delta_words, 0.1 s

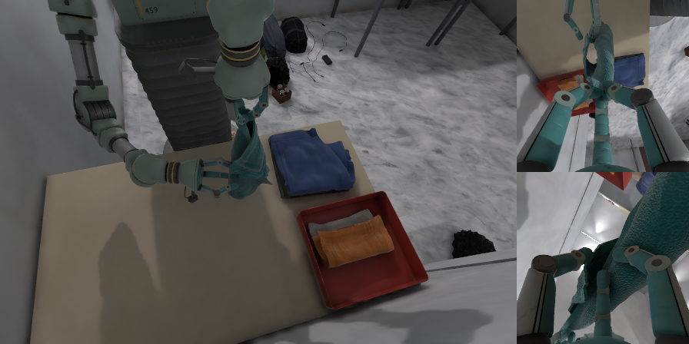R -38 656 303, 100 8 -3, 3 0 100, 30, tips 0 -23 147, 20 12 147, -19 12 146. L -9 418 339, 4 100 4, -51 -1 86, 0, tips 0 8 148, 3 -7 146, -7 -6 148. Base. Camera 897, 4 90 44, 100 -5 0

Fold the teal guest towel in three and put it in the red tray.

R right 3 up 11 away 10 tipaway 0 open 1t500500500i500500500m500500500 L right 0 open 39t500471480i471522471m534522469 B500500500
